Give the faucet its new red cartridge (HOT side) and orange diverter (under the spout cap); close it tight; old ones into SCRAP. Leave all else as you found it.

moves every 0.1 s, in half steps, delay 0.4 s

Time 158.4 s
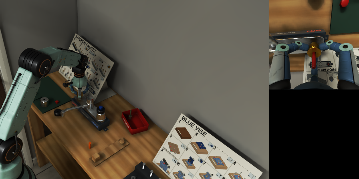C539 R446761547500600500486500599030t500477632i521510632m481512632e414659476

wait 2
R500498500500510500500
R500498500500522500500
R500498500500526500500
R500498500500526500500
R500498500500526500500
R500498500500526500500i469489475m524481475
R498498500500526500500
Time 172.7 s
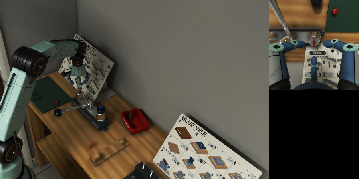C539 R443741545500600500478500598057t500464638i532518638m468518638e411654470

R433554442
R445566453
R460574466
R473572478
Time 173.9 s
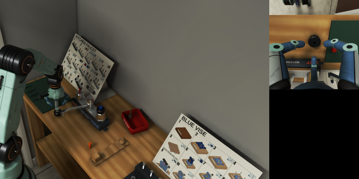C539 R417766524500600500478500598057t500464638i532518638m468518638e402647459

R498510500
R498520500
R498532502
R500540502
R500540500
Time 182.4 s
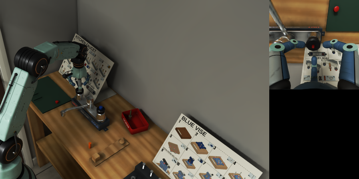C539 R445744547500600500478500598054t500465636i530517636m470518636e412656472

R410530495
R414548495
R424564496
R444574497
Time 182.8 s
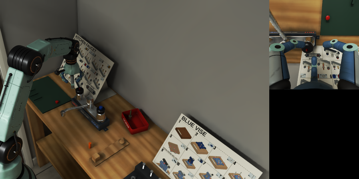C539 R433741547500600500478500598054t500465636i530517636m470518636e407652469

R462576498
R478568497
R488554499
R494538500
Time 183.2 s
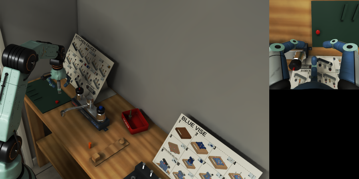C539 R415753546500600500478500598054t500465636i530517636m470518636e402651469

R498526500
R500514500
hold
hold
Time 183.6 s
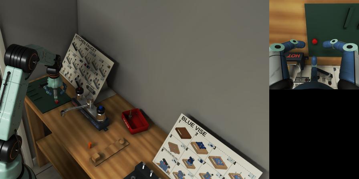C539 R411766546500600500478500598054t500465636i530517636m470518636e402654474

R500510500t500504498i495498497m505497497
R500524502t500513496i490494496m510494496
R500536504t500512497
R500540502m506496499
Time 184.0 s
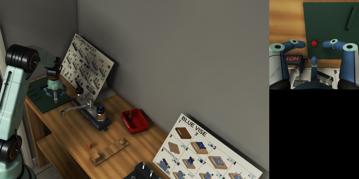C539 R411769546500600500478500598054t500465636i530517636m470518636e402655476

R500532500i496498500m504497500
R500520500t500502500i499500500m500499500
R500508500i498499500m502499500
hold
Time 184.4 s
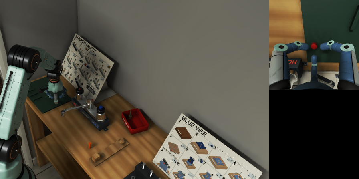C539 R411775546500600500478500598033t500476633i521512633m479513633e402657478

hold
hold
Rt500504500i496497500m504498500
hold
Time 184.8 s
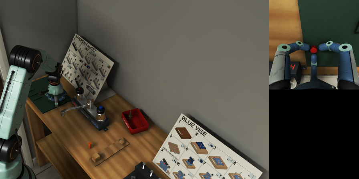C539 R411778546500600500478500598027t500479633i519511633m481511633e403659481

Rt500504500i496498500m504497500
Rt500504500i495498500m504497500
Rt500504500i495498500m504497500
Rt500501499i498499499m502499499
Rt500504497i494496495m507497495
Rt500507494i489494491m511494491
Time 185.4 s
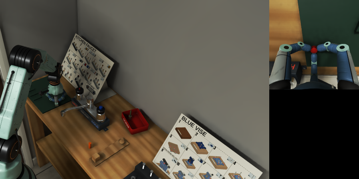C539 R411778546500600500478500598018t500483633i515508633m485509633e403659481

Rt500508493i488493490m512493490
Rt500508495i489494492m511494492
R500498500
R502486500t500507496
R502470500
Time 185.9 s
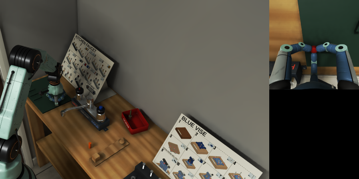C539 R411778546500600500478500598014t500485632i513507632m487507632e403659480

R504452500
R508434500
R520418501
R534408500
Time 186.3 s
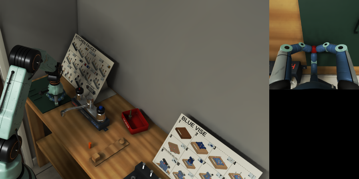C539 R411777546500600500478500598013t500485632i512507632m487507632e403659480

R548412501
R560420503
R572434502
R582448501
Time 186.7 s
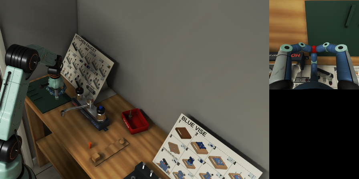C539 R413763546500600500478500598013t500485632i512507632m487507632e402654473

R582468501
R574488502
R558506503
R544516501
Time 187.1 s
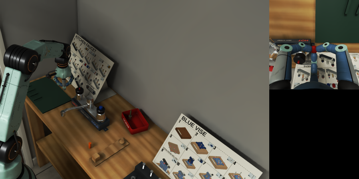C539 R426745546500600500478500598013t500485632i512507632m487507632e405651468

R526518500
R510516501
R502510500
hold
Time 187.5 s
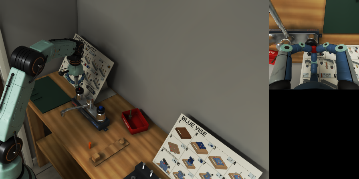C539 R442742547499600500478500598013t500485632i512507632m487507632e410654470

R500500500
hold
hold
R500508500
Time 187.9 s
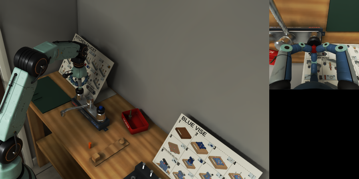C539 R445745547500600500478500598013t500485632i512507632m487507632e412655471

R500514500
R500514500
R500512500
R500508500
hold
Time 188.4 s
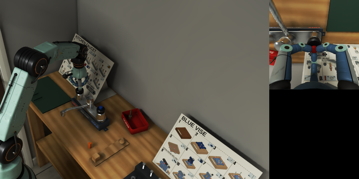C539 R445746547500600500478500598013t500485632i512507632m487507632e412656471

hold
R500504500t500513492i483489485m518489484
R500508500t500519485i475485474m526485473
R500512500t500520485i474484473m526485472
R500516500
R500522500t500520485
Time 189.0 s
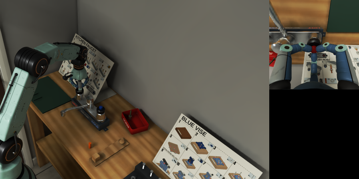C539 R446748547500600500478500598013t500485632i512507632m487507632e412656472

R500528500t500520484i474485473
R500532502
R500534500
hold
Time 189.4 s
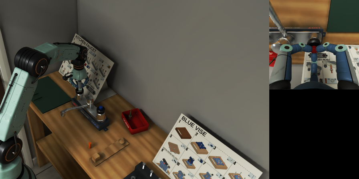C539 R446748547500600500478500598013t500485631i513507631m487507631e412656472

hold
R500518500t500519487i475486477m525485477
R500506500t500517489i477487481m523487481
R500500500t500515491i479488483m521488483
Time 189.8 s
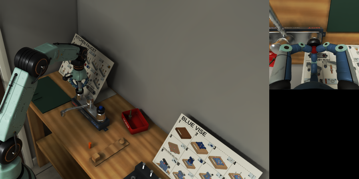C539 R446749547500600501478499598014t500485630i513507630m487508630e412656472

R500496500t500514491i480489484m520488484
Rt500513491i481489484m519489484
Ri482490485m518489485
Rt500512491m517490485
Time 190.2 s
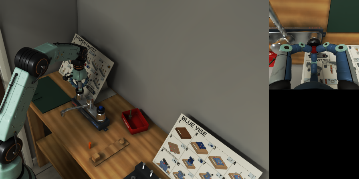C539 R446748547500600500478500598013t500485631i513507631m488507631e412656472

Ri483490486
R500498500t500509494i487493490m513492490
Rt500503498i495497497m505497497
Rt500499500i501500500m499500500
R500498500t500497500i503502500m497502500
Rt500495500i504503500m496503500
Rt500483502i515509500m485509500
Ri513508501
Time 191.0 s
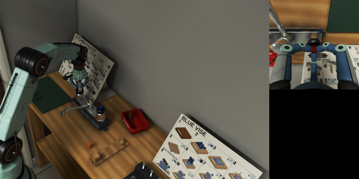C539 R446748547500600500478500598014t500485632i513507632m488507632e412656472

Rt500490501m490506501
hold
hold
R500498500
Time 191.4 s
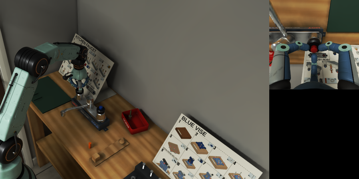C539 R446748547500600500478500598035t500473633i522512632m479513632e412656472

R500484500500506500500
R502470498500514500500
R508462492500524500500
R517462481500532500500
R534468464500534500500
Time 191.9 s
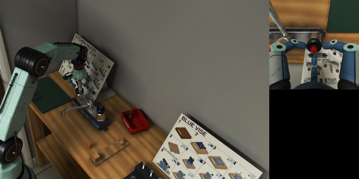C539 R446748547500600500478500598049t500468633i528516633m472516633e412656472

R547478447500532500500
R555494439500532500500
R557506441500534500500
R545520451500534500500
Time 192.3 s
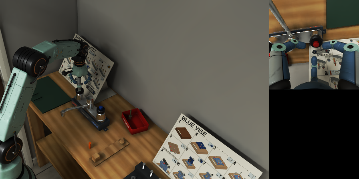C539 R447740545500600500495500600049t500468633i528516633m472516633e412654469

R528530468500534498500
R513542485498534498500
R504546496498532500500
R500542500500532500500
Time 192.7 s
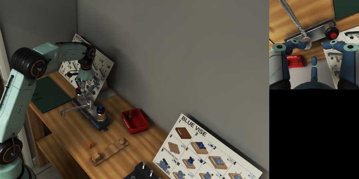C539 R459738532500600501520500598049t500468633i528516633m472516633e413651462

R498534500500532500500
R500524500500526500500
R500516500500520500500
hold
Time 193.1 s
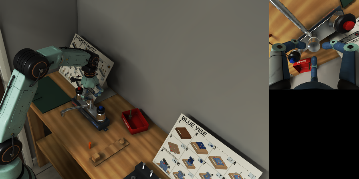C539 R463746528500600500545500590049t500468633i528516633m472516633e416652462

R500502500
hold
hold
Rt500505499i496497500m504497499
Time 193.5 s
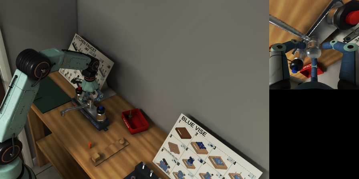C539 R463752528500600500563500578049t500468633i528516633m472516633e417653464

hold
Ri495497500
Rt500506500i495498500m504497500
Rt500506500i495498500m504498500
Rt500501500i495497500m502499500
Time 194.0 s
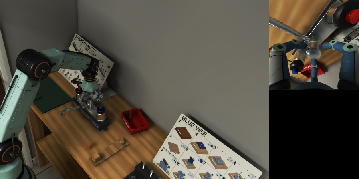C539 R463753528500600500562500578045t500470633i526515633m474515633e417653464

Rt500504497i494496496m506497496
Rt500513492i482489487m518489488
Rt500518489i478487482m523487483
Rt500517490m521487485
Rt500519489i476487481m524486482
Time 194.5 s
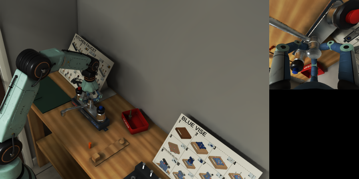C539 R463752528500600500562500578036t500474633i522513634m477513633e417653464

R500498500500492500500t500521487i474485478m526485479
R500498500500482500500t500523484i472484474m528483475
R500498500500478500500
R500498500502476500500i474483475
R502498500502474500500m531486475
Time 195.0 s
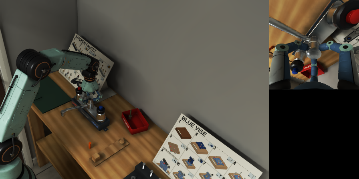C539 R463753528500600500562500578033t500475632i521512632m478513632e417653464

R502498500500472500500
R502498500500472500500
R502498500502470500500i476481475
R502498500502468500500
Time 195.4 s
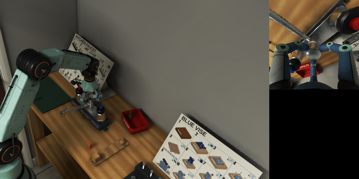C539 R462753528500600500548500588033t500476632i518514632m476511632e417653464

R502498500500468500500
R502498502500466500500
R502498502502462500500
R502498502502456500500
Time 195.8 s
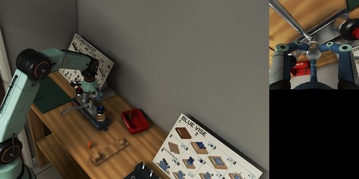C539 R462753528500600500531500595033t500476632i518513632m476511632e417653464

R502498502500448500500
R502498502500438500500
R502498502500430502500
R502498502500416502500
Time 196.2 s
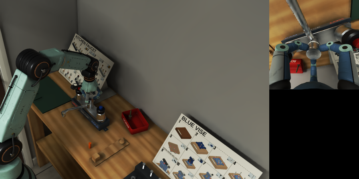C539 R462753528500600500506500600033t500476632i519513632m477511632e417653464

R502498502502406500500
R502498504502402500500i475480475m531487475
R500498504500402500500
R500498504500400502500
